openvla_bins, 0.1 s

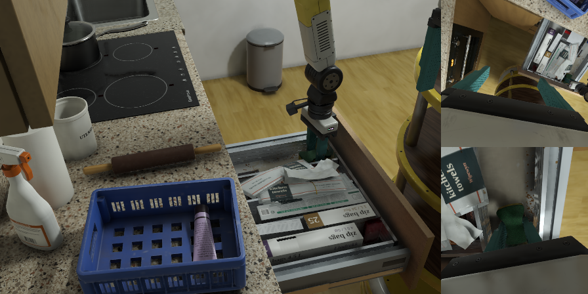R 271 23 1310, 5 78 62, -39 -56 73, 36. L 318 -59 613, 5 78 62, -36 -57 74, 110. Camera 865, -5 -78 -62

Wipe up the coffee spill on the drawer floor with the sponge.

128 128 129 128 116 118 80 128 128 128 128 128 128 255
